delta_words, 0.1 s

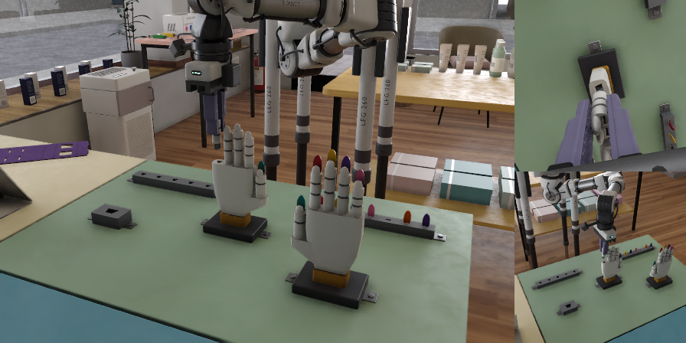R -76 256 838, 0 100 1, 41 -1 91, 14. Base. Camera 459, 0 38 92, 100 1 0

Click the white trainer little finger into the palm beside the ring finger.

R right 3 down 13 near 4 tipaway 0 close 14 B500500500
